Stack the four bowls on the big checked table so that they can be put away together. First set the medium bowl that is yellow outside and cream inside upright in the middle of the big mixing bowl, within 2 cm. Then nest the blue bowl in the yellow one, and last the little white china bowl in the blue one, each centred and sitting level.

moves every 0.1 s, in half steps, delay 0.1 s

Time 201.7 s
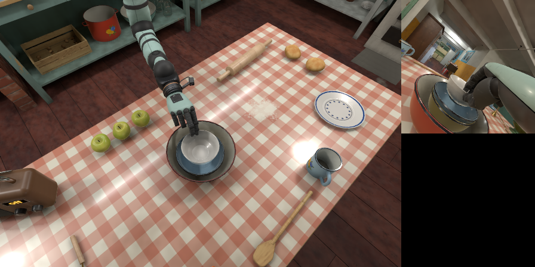C558 R493649345527575440531434431000t515542623i521556626m505557625r488543556l472540551e436637469

R504516495532500513500
R501514496531500515500
R503510497531500515500
R502510494531500515500
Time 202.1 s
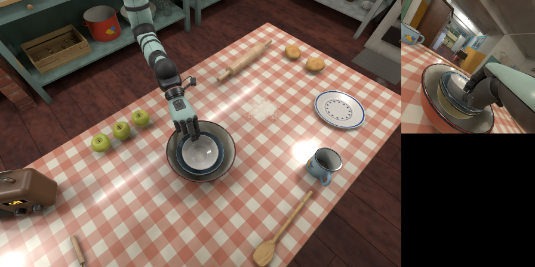C558 R494654345518590460537456418000t515542623i521556626m505556625r488543556l472540551e439637461

R504510495531500515500
R501510496526500511500t507535480m500487493
R501506496519500507500
R501504498511500505500t503520492i499489496m500494497
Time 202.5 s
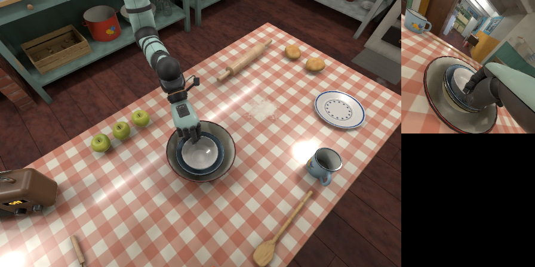C558 R494657345509598480540479411000t515540624i521554625m505554623r488543556l472540551e444635451

Rt500501500i500501500m500500501
R501502498t500500499m500501500
R501502496t500500499i500501500m500501500
R502500494i500501500m500501500
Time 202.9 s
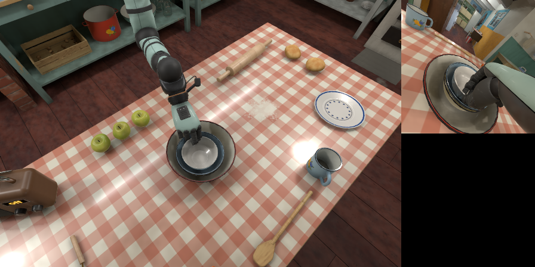C558 R494657344507599485540484410003t515538625i521555625m505555624r488543556l472540551e445634448

R504498495t500501500i500501500m500502500
Rt500498500i500505500m500505500
Rt500497500m500504500
Ri500503500m500501500
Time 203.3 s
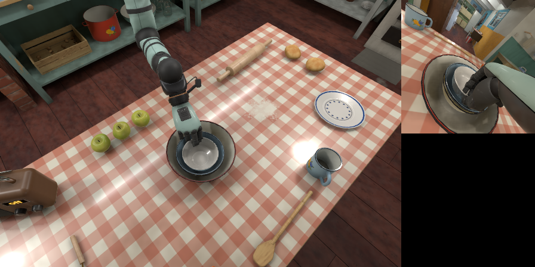C558 R494657344507599485540484410006t515536624i521557625m505558624r488543555l472540551e445633447

Rt500498500r500499502l500499502
Rm500500501r500499505l500499504
R500496500t500499500i500501500m500501501r500499506l500499504
R498486501496500499500m500502501r500499505l500499505
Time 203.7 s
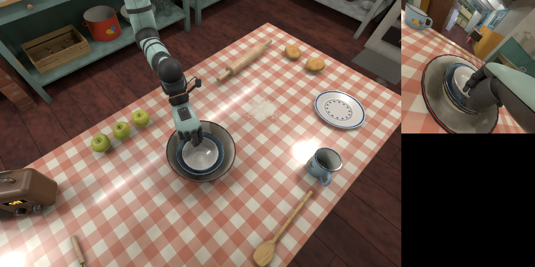C558 R494657344507599485540484410011t515534624i522560625m505559624r488542558l472539553e445633447

R496474505491500495500t500497500i500502500m500503500r500499505l500499504
R498466508484500491500i500502500r500499504l500499504
R498462508476500489500t500496500i500503500m500504500l500499502
R495462509470500487500t501497500i500504500
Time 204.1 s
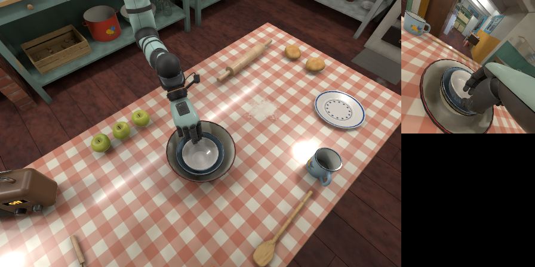C558 R494652344510597478540476411016t514531624i522562625m505562625r489540564l473538558e444634450

R494462513469500485500t501497500m500503500r500500501
R490458520469500485500t500495500i501505500m500505500
R485452531468500487500t500497500i500503500m500503500
R480448542468500487500t500495500i500505500m500505500
